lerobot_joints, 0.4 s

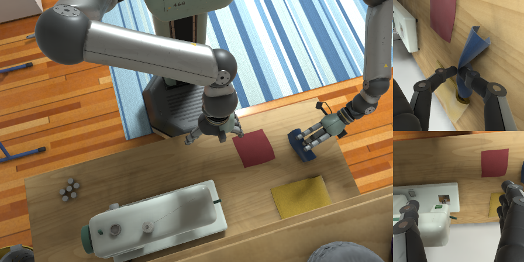R joints 126 17 -114 104 -69 29 85, 522 -59 341, 1 0 -100, 0 100 0, 126, tips 0 -75 145, 23 74 147, 0 74 147, -23 74 147. L joints 62 63 -93 77 -33 37 35, 572 305 66, 19 -74 -65, -17 63 -76, 0, tips 0 9 144, 23 -104 128, 0 -9 146, -23 -104 128. Torso joints 772. Camera 762 -184 1196, -29 9 -95, 28 96 0
{"right_j1.pos": 126.4, "right_j2.pos": 17.1, "right_j3.pos": -114.3, "right_j4.pos": 103.8, "right_j5.pos": -69.3, "right_j6.pos": 28.7, "right_j7.pos": 84.7, "right_grip.pos": 100, "right_thumb_x.pos": 0.0, "right_thumb_y.pos": -75.3, "right_thumb_z.pos": 145.1, "right_index_x.pos": 23.0, "right_index_y.pos": 73.6, "right_index_z.pos": 146.7, "right_middle_x.pos": 0.0, "right_middle_y.pos": 73.6, "right_middle_z.pos": 146.7, "right_ring_x.pos": -23.0, "right_ring_y.pos": 73.6, "right_ring_z.pos": 146.7, "left_j1.pos": 61.9, "left_j2.pos": 62.8, "left_j3.pos": -92.9, "left_j4.pos": 77.2, "left_j5.pos": -32.7, "left_j6.pos": 36.6, "left_j7.pos": 35.2, "left_grip.pos": 0, "left_thumb_x.pos": 0.0, "left_thumb_y.pos": 9.0, "left_thumb_z.pos": 144.2, "left_index_x.pos": 23.0, "left_index_y.pos": -103.6, "left_index_z.pos": 128.1, "left_middle_x.pos": 0.0, "left_middle_y.pos": -9.1, "left_middle_z.pos": 146.3, "left_ring_x.pos": -23.0, "left_ring_y.pos": -103.6, "left_ring_z.pos": 128.1, "t1.pos": 771.6}

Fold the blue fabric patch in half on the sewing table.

{"right_j1.pos": 126.4, "right_j2.pos": 17.2, "right_j3.pos": -114.3, "right_j4.pos": 103.9, "right_j5.pos": -69.3, "right_j6.pos": 28.7, "right_j7.pos": 84.6, "right_grip.pos": 100, "right_thumb_x.pos": 0.0, "right_thumb_y.pos": -75.3, "right_thumb_z.pos": 145.1, "right_index_x.pos": 23.0, "right_index_y.pos": 73.6, "right_index_z.pos": 146.8, "right_middle_x.pos": 0.0, "right_middle_y.pos": 73.6, "right_middle_z.pos": 146.8, "right_ring_x.pos": -23.0, "right_ring_y.pos": 73.6, "right_ring_z.pos": 146.8, "left_j1.pos": 61.3, "left_j2.pos": 62.8, "left_j3.pos": -94.7, "left_j4.pos": 72.3, "left_j5.pos": -33.4, "left_j6.pos": 39.5, "left_j7.pos": 31.5, "left_grip.pos": 0, "left_thumb_x.pos": 0.0, "left_thumb_y.pos": 5.7, "left_thumb_z.pos": 143.1, "left_index_x.pos": 23.0, "left_index_y.pos": -103.4, "left_index_z.pos": 128.5, "left_middle_x.pos": 0.0, "left_middle_y.pos": -4.6, "left_middle_z.pos": 144.6, "left_ring_x.pos": -23.0, "left_ring_y.pos": -103.4, "left_ring_z.pos": 128.5, "t1.pos": 771.7}
